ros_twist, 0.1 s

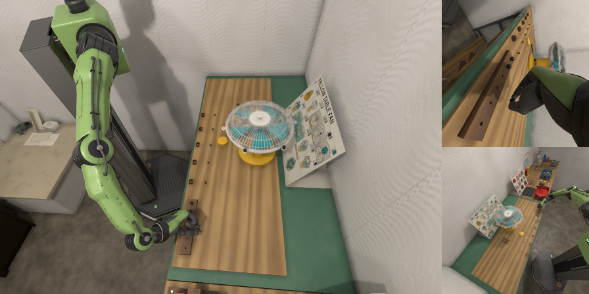R 189 -671 54, 56 -36 -75, 55 84 0, 1, tips 15 35 125, 16 59 126, 6 44 67, -10 42 59. Base. Camera 238 -970 887, 16 59 -79, 94 -34 -7

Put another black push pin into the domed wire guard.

twist: {linear: {x: -0.002, y: -0.002, z: 0.008}, angular: {x: 0.28, y: 0.00, z: -0.17}}
gripper: {position: 0.000}
thumb: {thumb_x: 0.000, thumb_y: 0.000, thumb_z: 0.000}
index: {index_x: 0.000, index_y: 0.000, index_z: 0.000}
middle: {middle_x: 0.000, middle_y: 0.000, middle_z: 0.000}
ring: {ring_x: 0.000, ring_y: 0.000, ring_z: 0.000}
cmd_vel: {linear: {x: 0.000, y: 0.000}, angular: {z: 0.00}}
